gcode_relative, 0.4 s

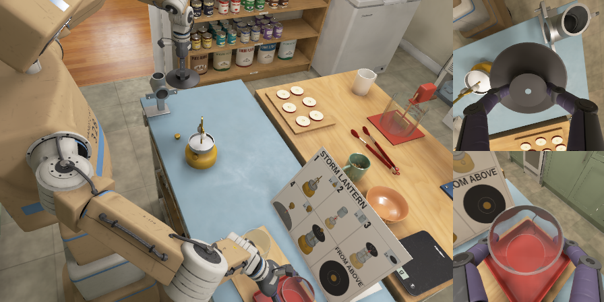R 475 -561 116, 57 -51 -64, -66 -75 0, 84, tips 0 -54 146, 0 47 146. L 476 307 280, 0 0 -100, 35 94 0, 48, tips 0 32 146, 0 -32 146. Base. Camera 100 -731 1059, 34 58 -74, 90 -43 8

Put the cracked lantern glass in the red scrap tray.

T1 G91 G1 X0.6 Y-0.2 Z-24.8 A0.0 B0.0 C0.0 S69.7
T2 G91 G1 X0.0 Y0.0 Z0.0 A0.0 B0.0 C0.0 S32.9
